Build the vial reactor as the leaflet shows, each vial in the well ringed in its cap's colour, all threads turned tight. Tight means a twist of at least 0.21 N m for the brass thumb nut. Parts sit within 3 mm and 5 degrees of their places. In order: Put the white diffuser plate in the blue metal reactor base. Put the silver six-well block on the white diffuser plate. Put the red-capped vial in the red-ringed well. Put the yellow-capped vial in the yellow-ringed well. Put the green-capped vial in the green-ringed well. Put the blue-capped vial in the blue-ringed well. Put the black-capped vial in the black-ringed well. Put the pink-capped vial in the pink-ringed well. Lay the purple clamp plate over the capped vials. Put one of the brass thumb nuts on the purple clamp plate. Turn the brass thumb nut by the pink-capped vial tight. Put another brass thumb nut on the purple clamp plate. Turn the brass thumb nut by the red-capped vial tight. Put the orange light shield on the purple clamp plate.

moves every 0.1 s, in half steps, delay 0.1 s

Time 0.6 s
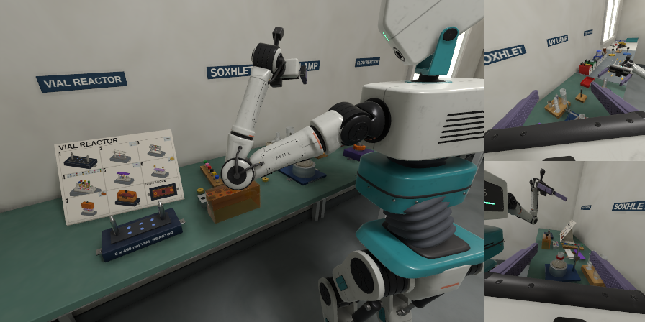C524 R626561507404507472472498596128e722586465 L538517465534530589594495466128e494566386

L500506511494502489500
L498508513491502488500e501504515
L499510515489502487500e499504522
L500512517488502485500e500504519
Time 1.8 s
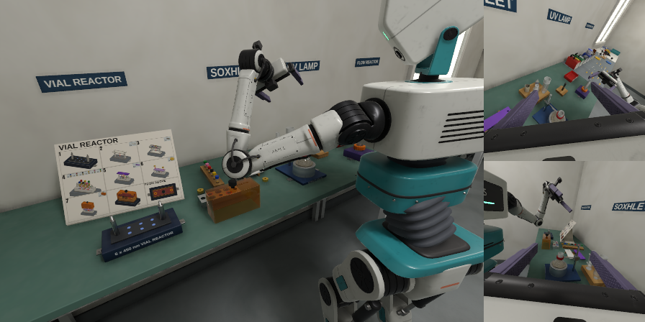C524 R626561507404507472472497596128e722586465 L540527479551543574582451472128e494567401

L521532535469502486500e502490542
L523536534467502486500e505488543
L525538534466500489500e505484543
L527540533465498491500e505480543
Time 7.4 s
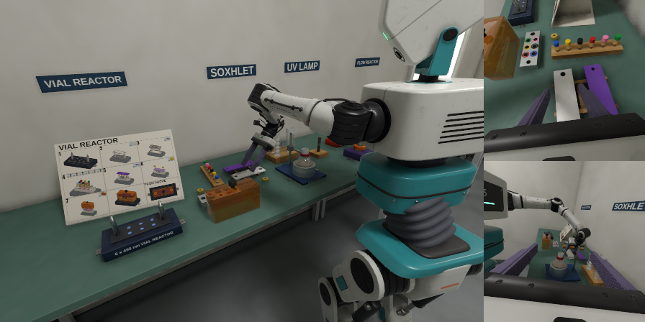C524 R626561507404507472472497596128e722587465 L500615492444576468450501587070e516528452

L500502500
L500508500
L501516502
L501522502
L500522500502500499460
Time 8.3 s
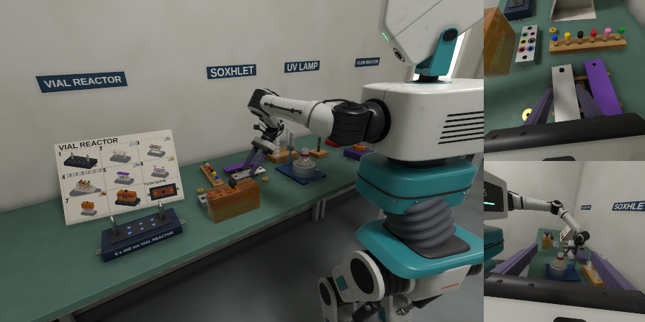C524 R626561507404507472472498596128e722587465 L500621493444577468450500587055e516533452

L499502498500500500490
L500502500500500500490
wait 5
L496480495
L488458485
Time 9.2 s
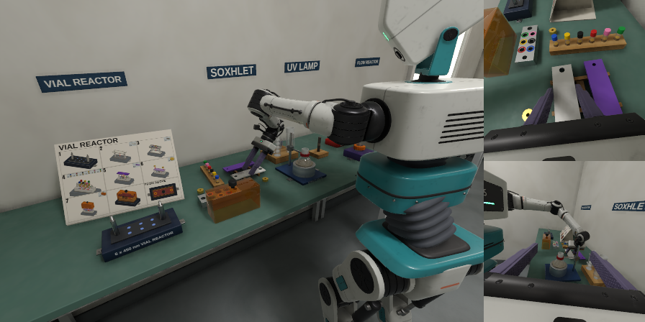C524 R626561507404507472472497596128e722587465 L500621493444577468451500587055e515533452

L468446465
L447446442
L436454428
L432464423
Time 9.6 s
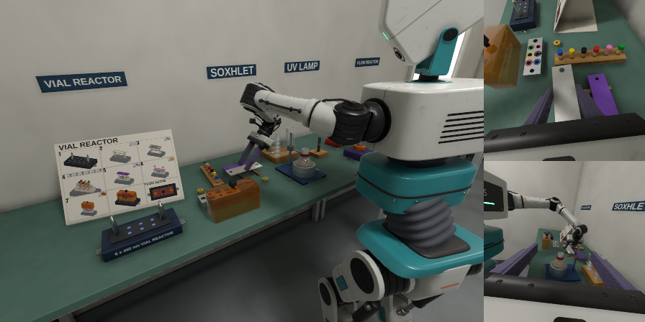C524 R626561507404507472472498596128e722587465 L493610485444577469451500587055e507526443

L431470421
L429474421e451510405
L429478421
L428480420
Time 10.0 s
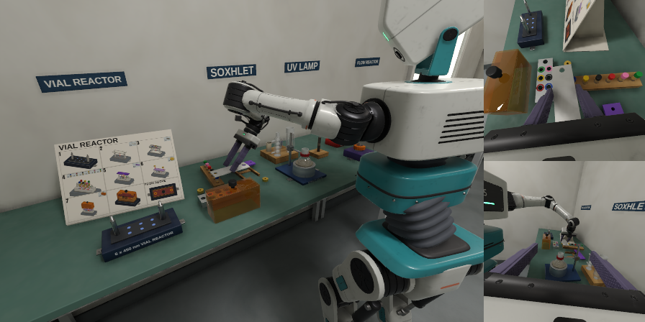C524 R626561507404507472472498596128e722587465 L478604468444577469451500587055e495524422

L428480420e473532401
L428482420
L428484420
L426484420
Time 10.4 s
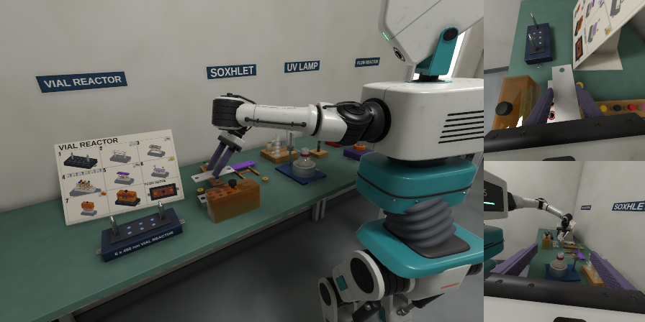C524 R626561507404507472472497596128e722586465 L462599450445577469451500587055e488531398

L426484420
L428486420
L428486420
L428486420
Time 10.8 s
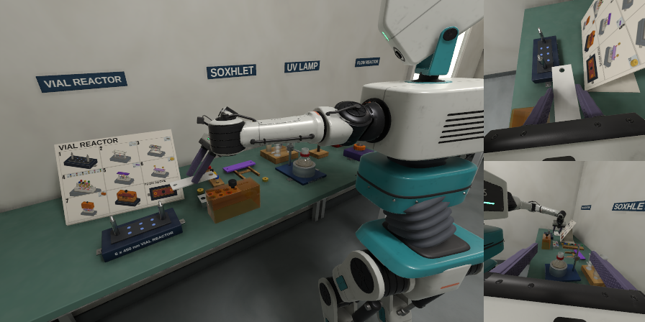C524 R626561507404507472472498596128e722586465 L445596432445577469451500587055e489540378

L426484420
L426486420
L428488420
L428488420
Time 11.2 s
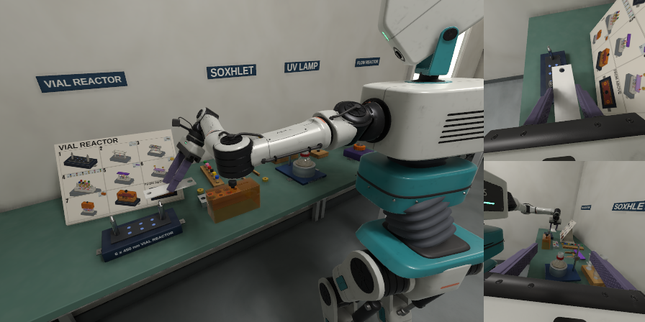C524 R626561507404507472472498596128e722586465 L429593414445577468450500587055e493547366

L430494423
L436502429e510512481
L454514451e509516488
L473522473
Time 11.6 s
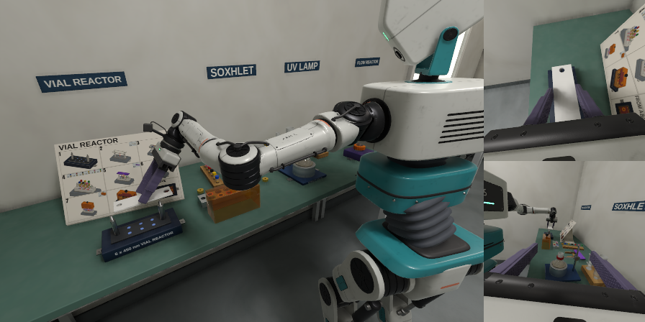C524 R626561507404507472472498596128e722587465 L414592397445577468450500587055e497550359

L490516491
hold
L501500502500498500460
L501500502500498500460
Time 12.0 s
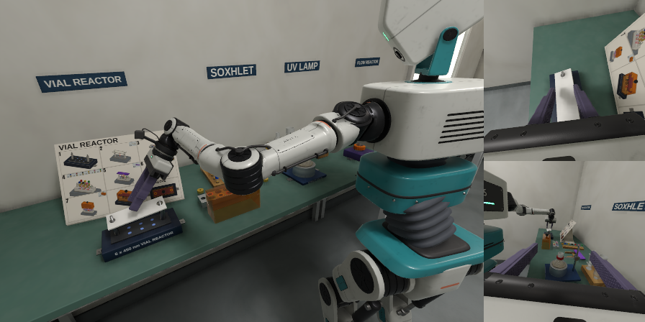C524 R626561507404507472472498596128e722586465 L411595393444577468450500587045e497552358

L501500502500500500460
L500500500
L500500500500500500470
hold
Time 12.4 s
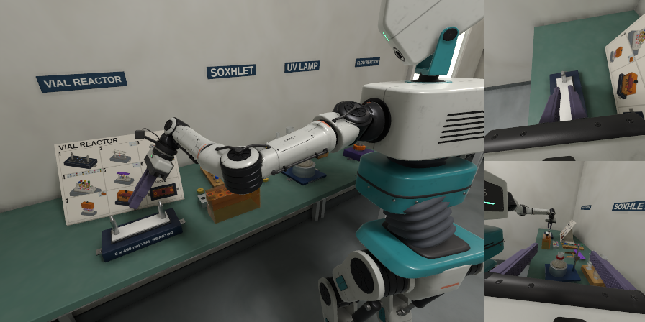C524 R626561507404507472472498596128e722586465 L411595393444577468450500587009e497551358

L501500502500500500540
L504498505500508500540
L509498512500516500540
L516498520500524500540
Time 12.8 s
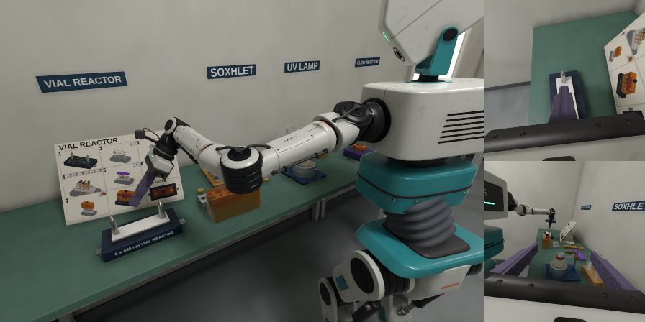C524 R626561507404507472472498596128e722586465 L411595394444577469452500588000e498552358

L520498527500532500540
L521496529501536497540
L523496528501536497530e522518473
L524498530500536500500e523520475
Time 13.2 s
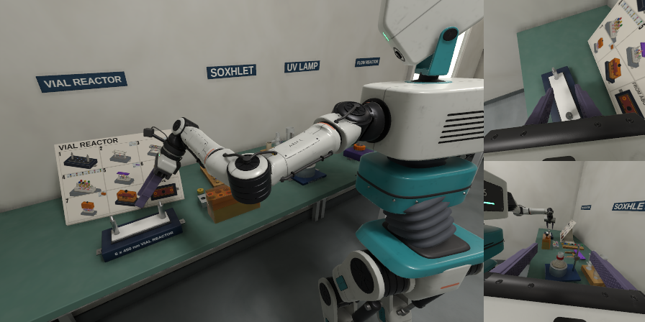C524 R626561507404507472472498596128e722586465 L415594399439577482473500596062e502554352

L524498530500536500500
L525496529499536498500
L525496529501536497500
L525498529502536499500
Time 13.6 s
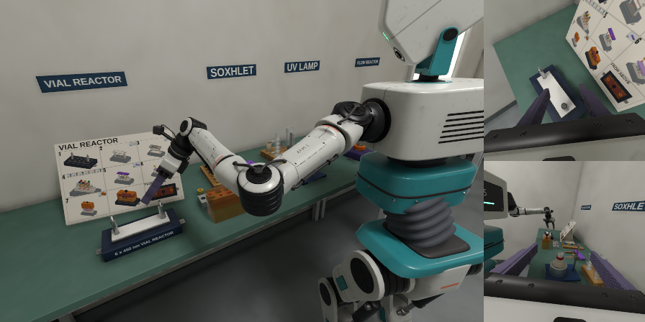C524 R626561507404507472472497596128e722586465 L420593405436577500500501600072e507557346

L525498529500536500500e519512482
L525496529499536498500e516510486
L526496531499536498500e516508486
L528498530499536498500e513506489
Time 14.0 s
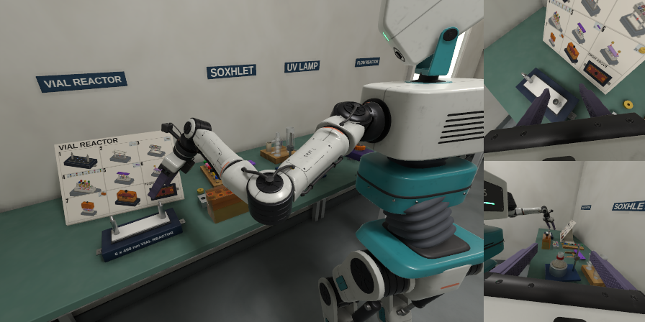C524 R626561507404507472472498596128e722587465 L426593412439578517528500596072e511559342

L527498528502536499500
L527496528502538499500
L529496528499538498500
L529498528499536498500
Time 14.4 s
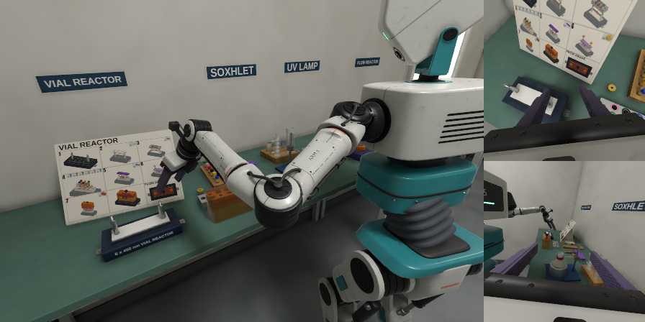C524 R626561507404507472472498596128e722586465 L432592418447578534554500584072e514559339

L529498528500536500500e504506499
L529498528500536500500e501506502
L529498528499536498500e496504506
L531496527499536498500e494502506
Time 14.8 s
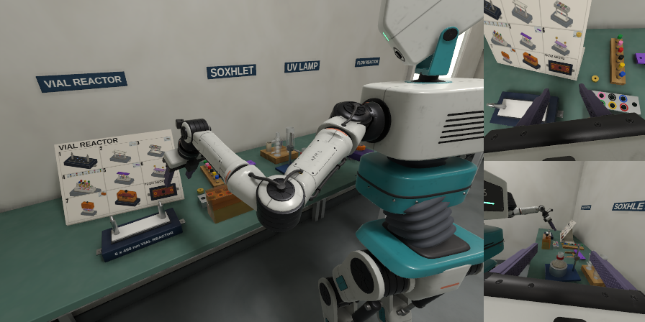C524 R626561507404507472472498596128e722586465 L439591425459578547575500566072e514560339

L531498527500538500500e492500507
L530500525498538501500e491500510
L530502525497536499500
L530502525499536498500
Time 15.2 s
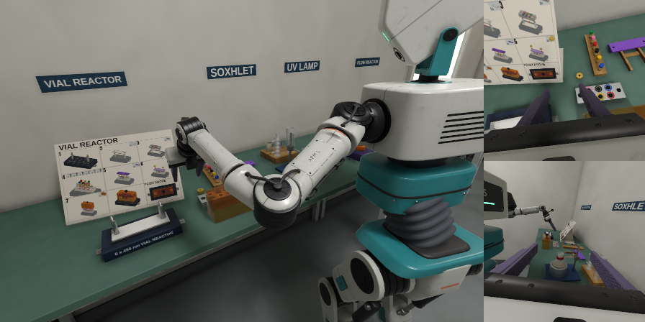C524 R626561507404507472472498596128e722586465 L446591430474579556591500542072e513560341

L532504524500536500500
L532504524500536500500
L532504524500536500500e483500519
L532508523500536500500e482502521
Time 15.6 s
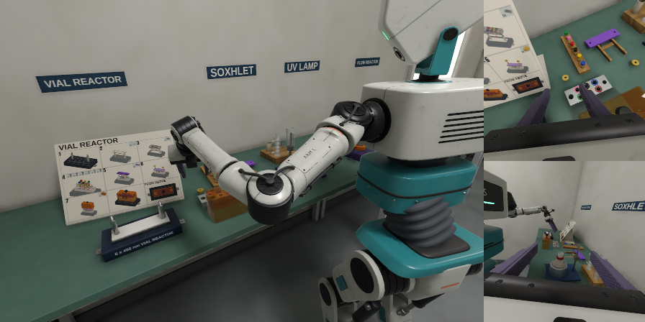C524 R626561507404507472472498596128e722586465 L453592436490579560599500516072e509559343

L529510521497536499500e480496522
L529512521497536499500e479492525
L530514519500536500500e479492525
L528516518500536500500e481492524
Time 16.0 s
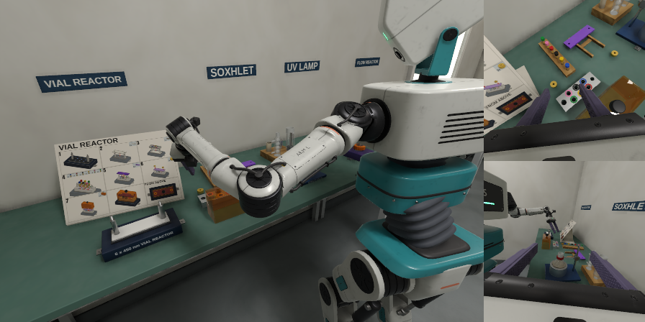C524 R626561507404507472472497596128e722586465 L459594441508580560599500488072e505558348

L525520516500536500500e478490527
L525522516498536501500e479488529
L524524513498536501500
L520526510500536500500
